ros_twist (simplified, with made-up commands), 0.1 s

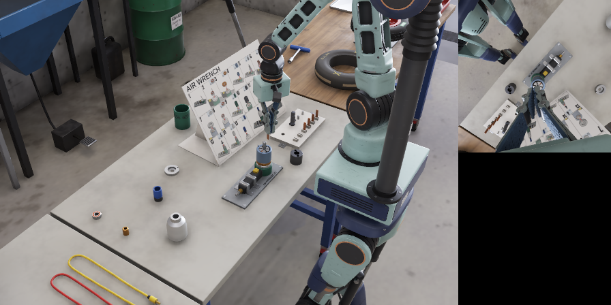R 343 -6 1022, 0 -1 -100, 54 84 -1, 2. Base. Camera -330 1188 2029, 44 -64 -63, -83 -56 -1

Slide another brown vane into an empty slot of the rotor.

twist: {linear: {x: -0.001, y: 0.008, z: -0.002}, angular: {x: 0.06, y: -0.02, z: 0.07}}
gripper: {position: 0.000}
cmd_vel: {linear: {x: 0.000, y: 0.000}, angular: {z: 0.00}}
